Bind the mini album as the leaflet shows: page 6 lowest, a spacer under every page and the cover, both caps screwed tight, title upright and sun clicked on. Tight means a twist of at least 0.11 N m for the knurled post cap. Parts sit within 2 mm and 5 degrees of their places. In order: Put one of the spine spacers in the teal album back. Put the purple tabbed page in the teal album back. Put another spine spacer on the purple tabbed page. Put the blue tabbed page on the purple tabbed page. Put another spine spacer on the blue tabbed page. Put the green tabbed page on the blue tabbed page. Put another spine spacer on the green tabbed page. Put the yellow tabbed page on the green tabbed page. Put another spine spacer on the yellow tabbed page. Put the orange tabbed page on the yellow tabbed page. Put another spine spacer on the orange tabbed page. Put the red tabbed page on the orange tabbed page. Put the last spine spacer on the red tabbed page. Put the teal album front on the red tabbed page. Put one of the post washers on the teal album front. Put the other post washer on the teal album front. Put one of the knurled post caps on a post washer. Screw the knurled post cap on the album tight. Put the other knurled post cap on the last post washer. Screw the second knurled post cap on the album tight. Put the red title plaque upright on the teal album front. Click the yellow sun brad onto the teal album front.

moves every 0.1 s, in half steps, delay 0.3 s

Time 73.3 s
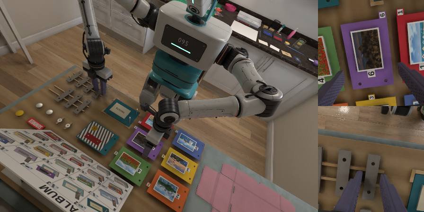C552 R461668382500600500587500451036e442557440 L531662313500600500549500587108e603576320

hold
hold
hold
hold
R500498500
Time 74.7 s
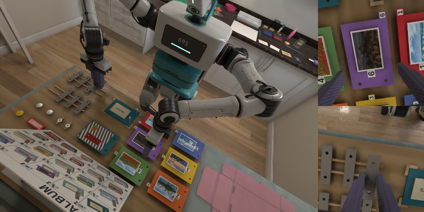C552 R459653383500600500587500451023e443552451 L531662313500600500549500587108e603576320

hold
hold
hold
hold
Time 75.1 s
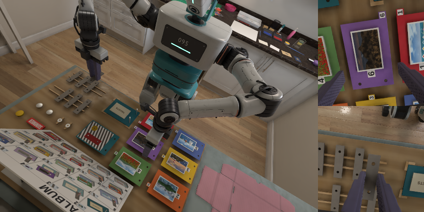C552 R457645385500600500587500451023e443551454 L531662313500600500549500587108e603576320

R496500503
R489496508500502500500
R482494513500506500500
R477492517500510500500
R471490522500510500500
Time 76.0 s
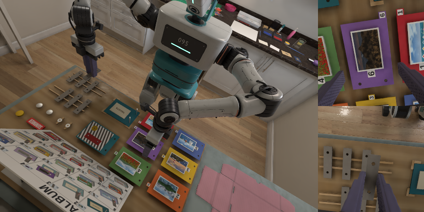C552 R452643388500600500584500446023e443553460 L531662313500600500549500587108e603576320

R467496543502518500500
R468498545500518500500
R472502546500516502500
R480508544502516502500e501532540
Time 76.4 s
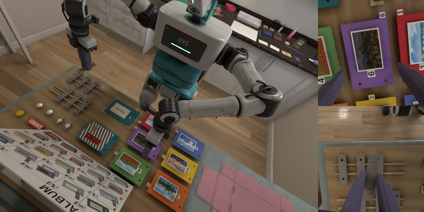C552 R443641398500600500576500435023e442559473 L531662313500600500549500587108e603576320

R487514541502514502500
R493518538502512500500
R500520533502512500500
R511526524502510500500e495568525
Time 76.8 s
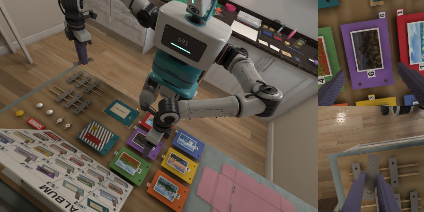C552 R438642407500600499567500426023e442568483 L531662313500600500549500587108e603576320

R520530511500506502500e492574510
R517524503500504500500e491574498
R507512503e493586493
R504504497e494602481
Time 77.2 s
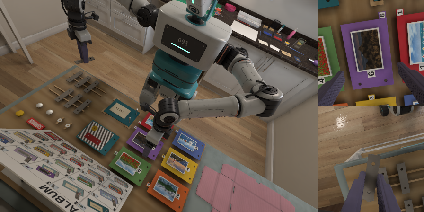C552 R439647413500600499561499421023e441583488 L531662313500600500549500587108e603576320

R507504493e495572474
R514508487502500502500e494530477
R521510480e491518475
R527510471e490528467
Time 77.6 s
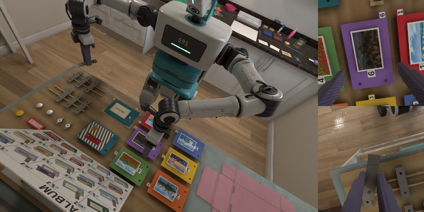C552 R441650412501600499560499420023e439601485 L531662313500600500549500587108e603576320

R532508464500498498500e490534455
R539506456500494498500e489530443
R542502452498492500500e490522437
R547500447498490500500e491514428
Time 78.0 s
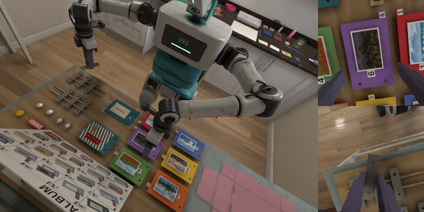C552 R445652408500600500560500420023e438605480 L531662313500600500549500587108e603576320

R549494444500488498500e491506427
R551490444500486498500e494498422
R555486445498484500500e494484426
R555482445498484500500e496474425
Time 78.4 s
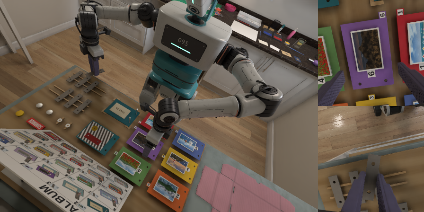C552 R455652397500600500565500424023e435610462 L531662313500600500549500587108e603576320

R553478447500484498500e499470429
R550476452500484498500e502462435
R549474456498484498500e507454438
R546472461498484500500e508450444
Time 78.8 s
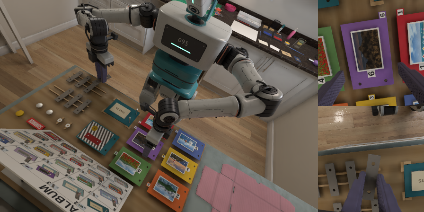C552 R467649384500600500574500432023e434606445 L531662313500600500549500587108e603576320

R541474466500486500500e508446454
R535476469500488498500e507446462
R532476474500488498500e511444472 Le502496500
R527478479498490498500e511444480
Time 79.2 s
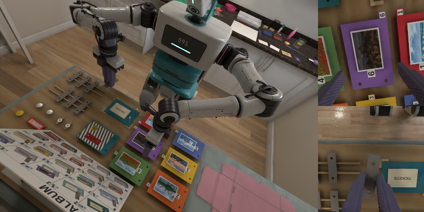C552 R477643375499600500581501442023e435595433 L531662313500600500549500587108e603576320

R521478482498492500500e511448484
R514478485500494500500e512454486
R510482486e509458492
R506484489500498498500e509460496
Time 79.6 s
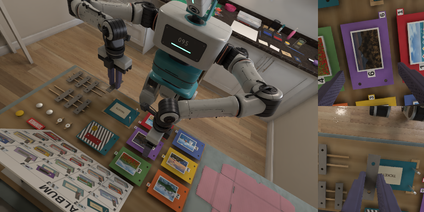C552 R483639370500600500585500448023e437586428 L531662313500600500549500587108e603576320

R502484491e508466501
R499486494e507470503
R497488494e506476501
R497490496e506478501
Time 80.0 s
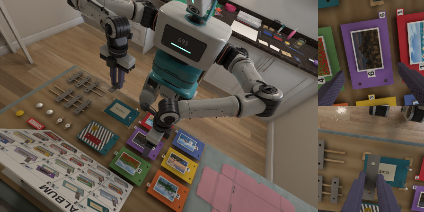C552 R485634367500600500587500451023e440575426 L531662313500600500549500587108e603576320

R499494496
R500496498
hold
R498498500
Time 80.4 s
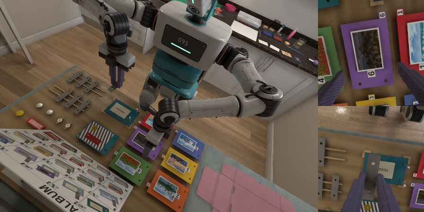C552 R485632366500600500587500451023e441570427 L531662313500600500549500587108e603576320

hold
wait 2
R520518486
R542538472500500502500
R558554459e531508435
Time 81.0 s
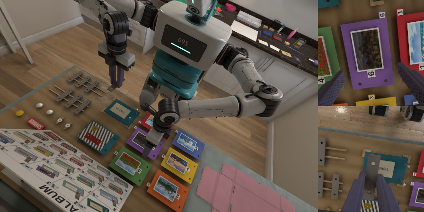C552 R484631366500600500587500451023e441570427 L531662313500600500549500587108e603576320

R568562451e540510428
R572566450
R568564451
R552554462
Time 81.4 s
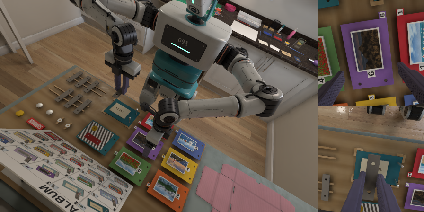C552 R492638360499600501587501451023e444571418 L531662313500600500549500587108e603576320

R534542475
R516522489
R504506497
R500500500
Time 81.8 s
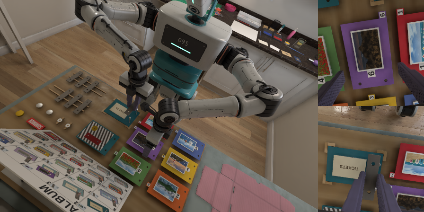C552 R506652350499600501587501451023e454576403 L531662312500600500549500587108e603576320

hold
hold
R497500496
R497502492502498500500
